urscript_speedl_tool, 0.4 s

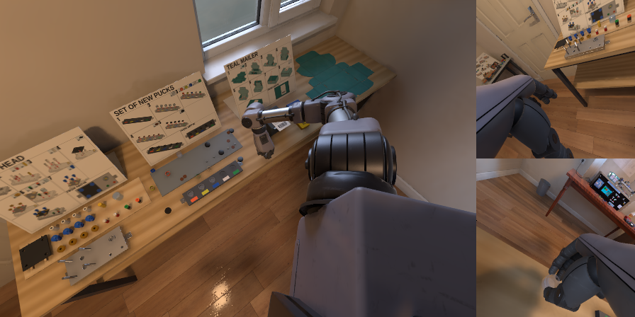R 132 824 448, -2 100 2, 50 2 -87, 19, tips 16 29 124, 22 63 125, 5 63 125, -12 42 56, -28 40 52. L -233 678 -322, 0 100 0, 97 0 -25, 96, tips 15 12 123, 26 -105 124, 5 -106 125, -16 -106 122, -40 -102 103. Base. Camera 865, 0 89 45, 100 0 0

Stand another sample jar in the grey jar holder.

speedl(in_tool([-0.243, -0.009, -0.032, 0.18, -0.21, 1.00]), a=5) # right
rq_move(245) # right
set_thumb([0.000, 0.011, -0.003]) # right
set_index([0.000, -0.005, -0.002]) # right
set_middle([0.000, -0.004, -0.001]) # right
set_ring([0.000, 0.000, 0.000]) # right
set_little([0.000, 0.000, 0.000]) # right
speedl(in_tool([0.000, 0.000, 0.000, 0.00, 0.00, 0.00]), a=5) # left
rq_move(0) # left
set_thumb([0.000, 0.000, 0.000]) # left
set_index([0.000, 0.000, 0.000]) # left
set_middle([0.000, 0.000, 0.000]) # left
set_ring([0.000, 0.000, 0.000]) # left
set_little([0.000, 0.000, 0.000]) # left
set_base([0.000, 0.000, 0.000])
